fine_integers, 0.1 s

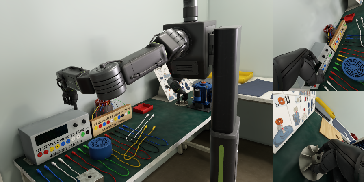R 274 -540 16, 0 1 -100, -49 -87 -1, 25, tips 13 13 105, 13 65 105, 5 37 63, -8 34 56, -18 33 50. L 503 321 267, 0 0 -100, -76 65 0, 10, tips 14 -23 90, 15 -56 92, 6 -36 63, -9 -34 55, -18 -33 50. Base. Camera -230 1015 627, 48 -83 -29, -88 -48 -8
27406,-54031,1580,-30353,7871,-34,2535,1280,1297,10456,1289,6512,10544,547,3672,6260,-815,3369,5558,-1804,3288,5015,50302,32099,26732,13047,-28575,-16,1046,1412,-2308,9031,1451,-5600,9176,551,-3626,6253,-864,-3401,5536,-1791,-3305,5029,0,0,0

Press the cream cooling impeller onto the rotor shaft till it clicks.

27407,-53995,1606,-30363,7868,-53,2065,1280,1747,10456,1289,6112,10544,548,3671,6300,-821,3354,5621,-1797,3289,5074,50304,32098,26732,13044,-28570,-4,1049,1399,-2291,9032,1452,-5606,9172,469,-3634,6223,-875,-3421,5538,-1789,-3301,4974,-4,-2,0
